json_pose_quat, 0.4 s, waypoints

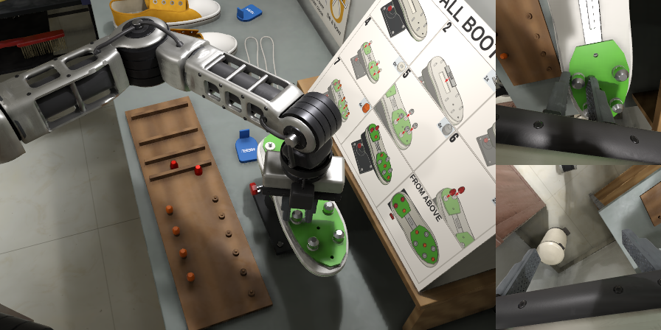R 321 -98 355, 0 0 -100, 0 100 0, 110. L 515 273 179, 0 0 -100, 100 -2 0, 23. Base. Camera 474 -176 873, -5 61 -79, 100 9 0
{"right": {"position": [0.321, -0.098, 0.355], "rotation": [0.000, 0.001, 1.000, 0.001], "gripper": 0.110}, "left": {"position": [0.515, 0.273, 0.179], "rotation": [0.000, -0.715, -0.699, -0.001], "gripper": 0.023}, "base": [0.000, 0.000, 0.000]}

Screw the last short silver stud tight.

{"left": {"rotation": [0.000, -0.422, -0.906, -0.001], "gripper": 0.009}}
